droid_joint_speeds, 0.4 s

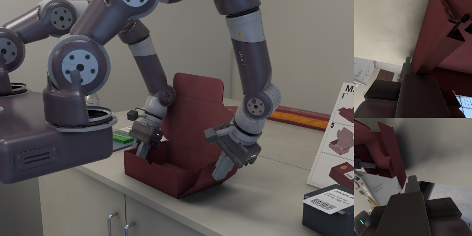R joints 27 38 26 100 47 40 -69, 386 -236 100, 0 52 -86, -1 -86 -52, 0. L joints -10 64 12 81 3 51 7, 394 118 25, -47 4 -88, -1 -100 -4, 14. Torso joints 885. Base. Camera -343 -918 486, 64 73 -25, 75 -66 -1

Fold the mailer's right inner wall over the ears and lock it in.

[-0.30, -0.16, 0.11, 0.12, 0.39, 0.11, -0.09, 0.80, 0.00, 0.00, 0.00, 0.00, 0.00, 0.00, 0.00, 0.89, 0.000, 0.000, 0.000, 0.000]
